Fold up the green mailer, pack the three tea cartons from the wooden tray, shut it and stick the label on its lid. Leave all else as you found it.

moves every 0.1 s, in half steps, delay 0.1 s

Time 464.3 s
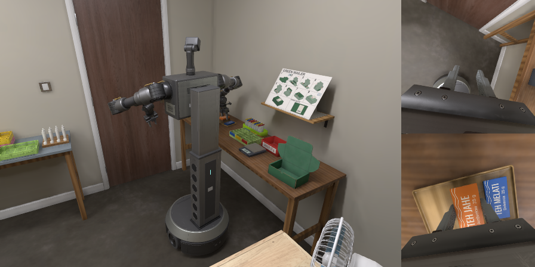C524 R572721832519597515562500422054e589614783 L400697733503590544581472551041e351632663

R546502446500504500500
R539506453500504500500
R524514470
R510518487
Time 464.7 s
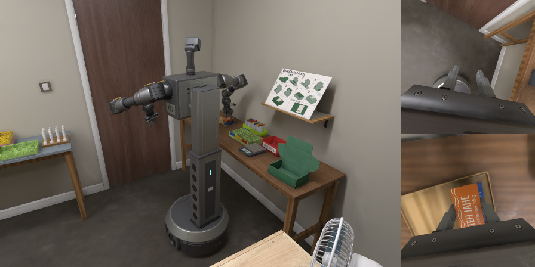C524 R581721822520597515560500420054e597612778 L401696732503590544582472551041e351632663

R501514497
hold
hold
hold
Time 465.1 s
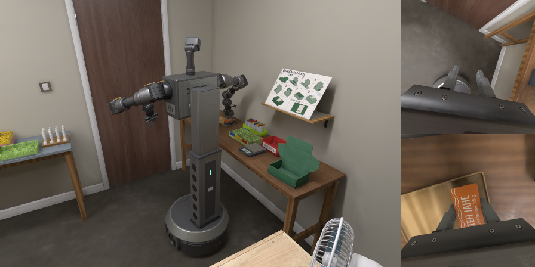C524 R581724821520597515560500420054e596613778 L400697733503590544581472551041e351632663

R500500500500500500513
hold
hold
hold
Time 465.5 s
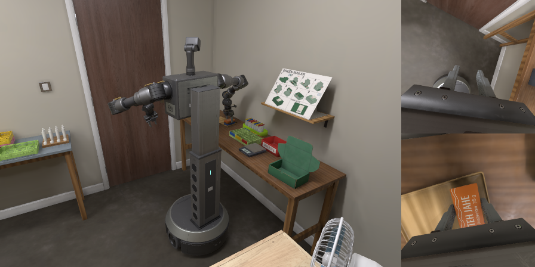C524 R581724821520597515560500420067e596613778 L400697732503590544581472551041e351632663

R500498500
hold
R500500500
R500506500
R500514500
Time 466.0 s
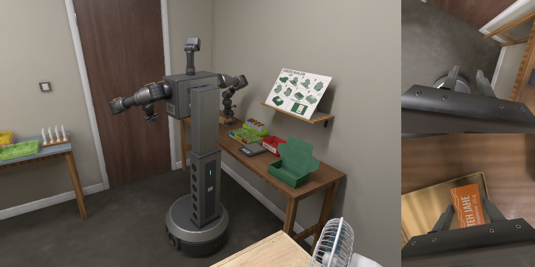C524 R581724821520597515560500420067e596613778 L401697732503590544582472551041e351632663

R500518500
R499518498
hold
hold
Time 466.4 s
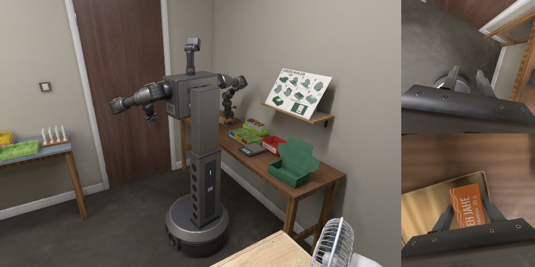C524 R581727821520597515560500420067e595615779 L401697733503590544582472551041e351632663

hold
R500500500500500500497
R500500500500500500496
hold
R500500500500500500497
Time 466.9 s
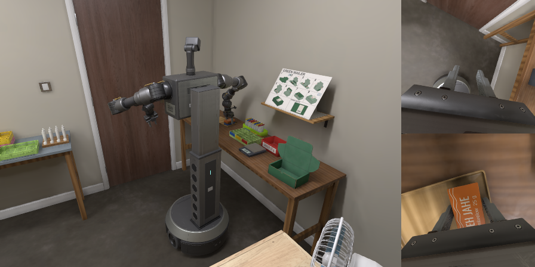C524 R581727821520597515560500420063e595615779 L400697732503590544581472551041e351632663

hold
R500498500500500500497
hold
R500500500500500500497
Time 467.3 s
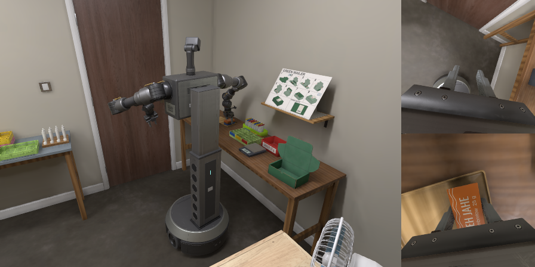C524 R581727821520597515560500420057e595615779 L400697732503590544581472551041e351632663

R500500500
R500500500500500500497
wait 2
R500496500500500500496
R500470500500500500508
R497440499
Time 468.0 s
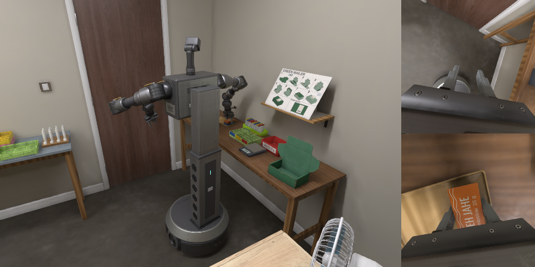C524 R581727821520597514560500420054e595614778 L401697733503590544581472551041e351632663

R493414494
R486402488
R474402480500492500500
R459412474500482500500
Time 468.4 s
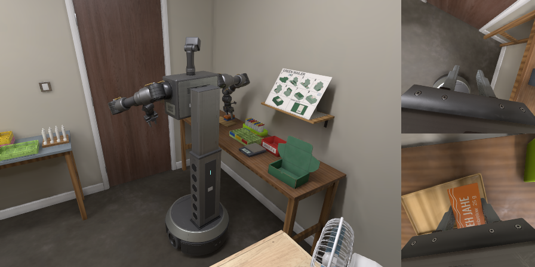C524 R579710820519597515560500420054e602605774 L401697732503590544582472551041e351632663

R434442463498462501500
R410472451498446501500
R394490445500434500500
R389496443500430500500e475506524
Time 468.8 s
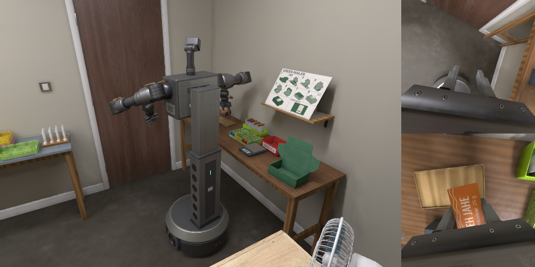C524 R565699812514597520580500440054e602604774 L401697732503590544581472551041e352632663

R387498439498428501500e469508529
R387496439498428501500e461516532
R389498438500428500500e456524534
R389498438500428500500
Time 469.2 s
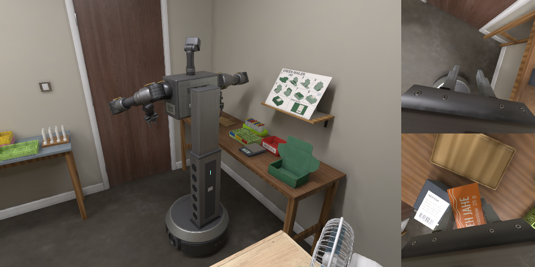C524 R543699800503597524599500486054e594607780 L400697732503590544582472551041e352632663

R389496438500428500500
R389496438498428501500
R389496438498428501500
R388498437498428501500e408518543
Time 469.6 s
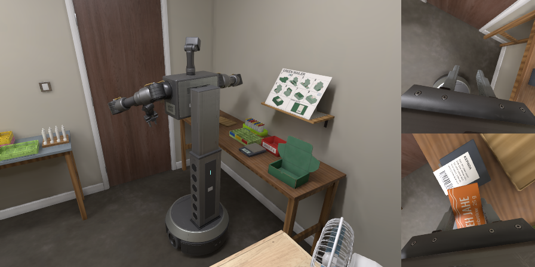C524 R520698788491597522593500536054e580613789 L400697733503590544582472551041e352632663

R390496436500430500500e393508545
R390496436500430500500e386496544
R392496435500430500500e385498536
R392496435500428500500e385504525
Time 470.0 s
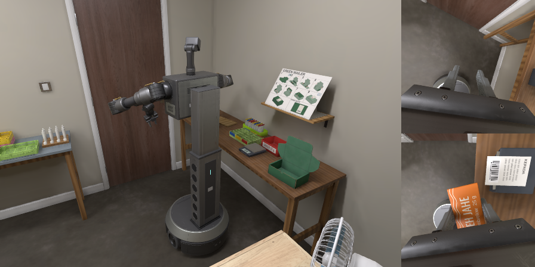C524 R498698776482597516565500576054e557614797 L401697733503590544582472551041e351632663

R392496435498428501500e385512512
R394496434498430501500e390512507
R394496434499430503500e391512499
R394496434501428502500
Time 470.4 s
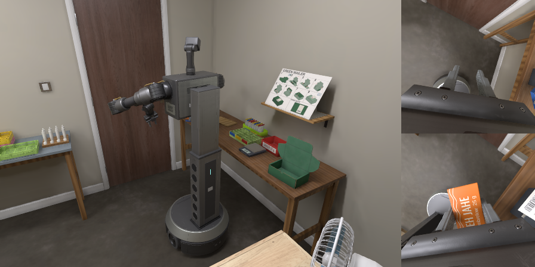C524 R477697763477597504520501598054e534616799 L400697733503590544581472551041e352632663

R395496436500428500500
R394496434500428500500
R397496435500430500500
R403494439499434503500
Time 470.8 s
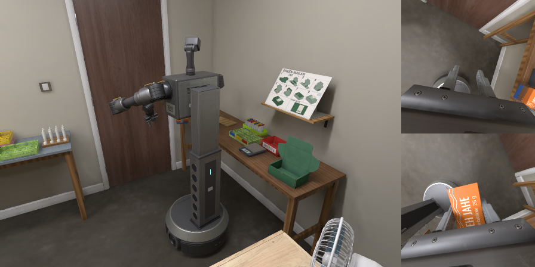C524 R455697750478597492470501595054e511618795 L400697733503590544581472551041e351632663

R437496459499456503500
hold
hold
R503498501500500500500
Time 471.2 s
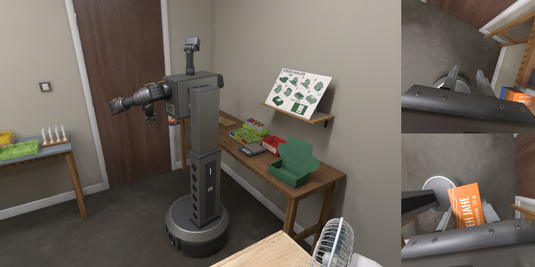C524 R444696743479597486447501585054e503618792 L400697732503590544581472551041e351632663

hold
hold
R500500500 B498500499
B493500495
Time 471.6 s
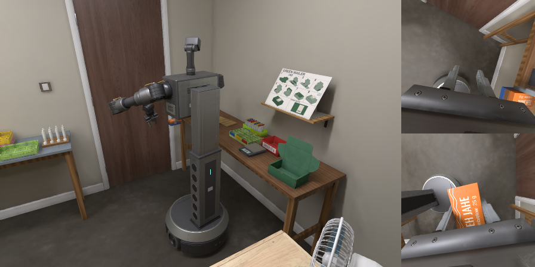C524 R444696743480597486447501585054e503618792 L400697732503590544581472551041e352632663

B485500489
B476500483
B468501478
L505496496 B461501473
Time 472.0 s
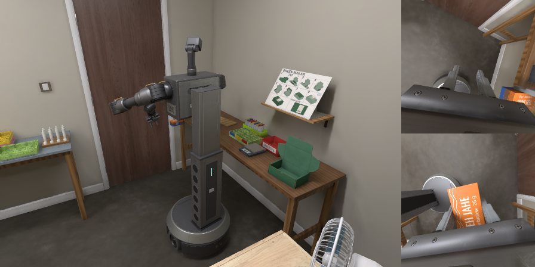C524 R452697739479597487450501587054e515618783 L408697730505590544583472548041e358632661

B454501470
B448501467
B443502461
B439502458
